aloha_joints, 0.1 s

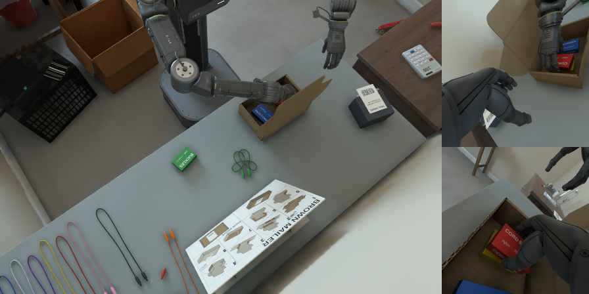R joints 83 15 -94 69 113 -51 -45, 557 62 829, 1 5 -100, 3 100 5, 53, tips 12 7 104, 18 72 106, 3 72 105, -11 72 102, -23 74 92. L joints 106 64 -102 104 93 -50 6, 552 242 952, 4 -3 -100, -82 56 -6, 62, tips 13 -2 104, 18 -76 105, 3 -77 105, -11 -77 102, -22 -75 92. Torso joints 620. Base. Camera 908 -492 1939, -27 20 -94, 56 83 1
[1.848, 1.122, -1.780, 1.821, 1.624, -0.881, 0.113, 0.77, 0.013, -0.002, 0.104, 0.018, -0.076, 0.105, 0.003, -0.077, 0.105, -0.011, -0.077, 0.102, -0.022, -0.075, 0.092, 1.453, 0.268, -1.638, 1.213, 1.969, -0.883, -0.785, 0.66, 0.012, 0.007, 0.104, 0.018, 0.072, 0.106, 0.003, 0.072, 0.105, -0.011, 0.072, 0.102, -0.023, 0.074, 0.092, 0.620, 0.000, 0.000, 0.000]

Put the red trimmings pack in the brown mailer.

[1.848, 1.122, -1.780, 1.821, 1.623, -0.881, 0.113, 0.77, 0.013, -0.002, 0.104, 0.018, -0.076, 0.105, 0.003, -0.078, 0.105, -0.011, -0.077, 0.102, -0.023, -0.079, 0.090, 1.454, 0.268, -1.638, 1.213, 1.969, -0.883, -0.785, 0.69, 0.012, 0.005, 0.104, 0.018, 0.075, 0.106, 0.003, 0.075, 0.105, -0.011, 0.075, 0.102, -0.023, 0.077, 0.091, 0.620, 0.000, 0.000, 0.000]
